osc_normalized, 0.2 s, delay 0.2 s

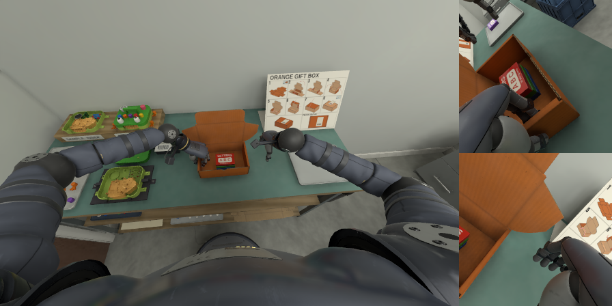R 491 -203 119, 0 0 -100, 100 1 0, 75, tips 15 1 125, 21 92 126, 4 91 126, -13 92 122, -28 93 108. L 500 89 41, 2 6 -100, 8 99 7, 4, tips 16 -33 124, 24 -53 125, 6 -52 124, -10 -44 56, -22 -41 50. Base. Head -6 56. Camera 121 -7 669, 56 -6 -83, -10 -99 0

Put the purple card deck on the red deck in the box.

[0.008, -0.299, -0.033, 0.001, -0.002, 0.014, -0.56, 0.000, 0.000, 0.000, 0.000, 0.000, 0.000, 0.000, 0.000, 0.000, 0.000, 0.000, 0.000, 0.000, 0.000, 0.000, 0.000, 0.000, 0.000, 0.000, 0.000, 0.000, 1.00, 0.000, 0.000, 0.000, 0.000, 0.000, 0.000, 0.000, 0.000, 0.000, 0.000, 0.000, 0.000, 0.000, 0.000, 0.000, 0.000, 0.000, 0.000, 0.000, 0.000]
